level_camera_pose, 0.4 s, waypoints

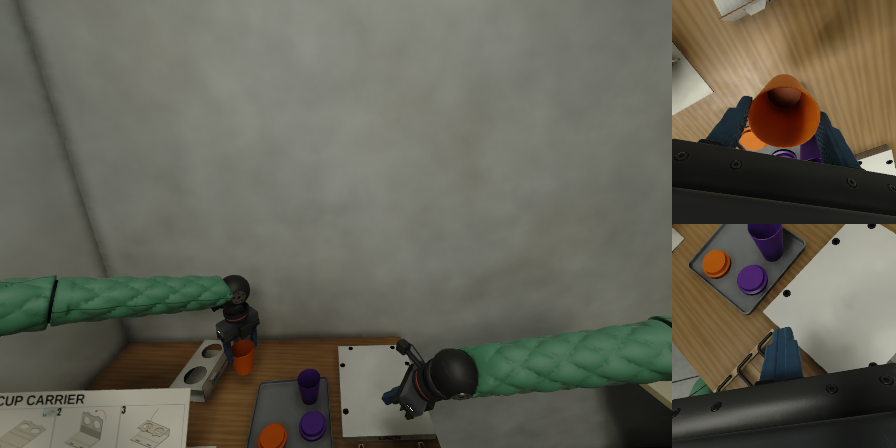R 129 607 456, -51 79 34, 56 0 83, 0. L -285 613 610, 0 100 0, 63 0 77, 69. Base. Camera 1565, 0 32 95, 100 0 0
R532652364449579534556500583000 L429653403500600500563500577069 B500500500

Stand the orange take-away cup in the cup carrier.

L387657409500600500563500577058
